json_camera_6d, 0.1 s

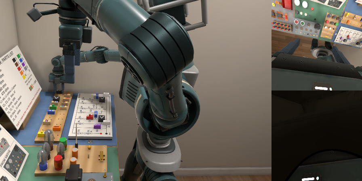R -504 5 1368, -13 88 45, 98 5 17, 35. L -166 -57 554, -13 88 45, -13 -47 87, 110. Base. Camera 724, 13 -88 -45
{"right": {"position": [-0.504, 0.005, 1.368], "rotation": [-0.128, -0.468, 0.874, 0.983, 0.054, 0.173], "gripper": 0.035}, "left": {"position": [-0.166, -0.057, 0.554], "rotation": [-0.984, -0.055, -0.172, -0.127, -0.468, 0.875], "gripper": 0.110}, "base": [0.000, 0.000, 0.000]}

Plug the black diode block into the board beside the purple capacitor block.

{"right": {"position": [-0.503, 0.002, 1.367], "rotation": [-0.127, -0.469, 0.874, 0.984, 0.054, 0.172], "gripper": 0.000}, "left": {"position": [-0.166, -0.057, 0.554], "rotation": [-0.984, -0.055, -0.171, -0.126, -0.468, 0.875], "gripper": 0.110}, "base": [0.000, 0.000, 0.000]}
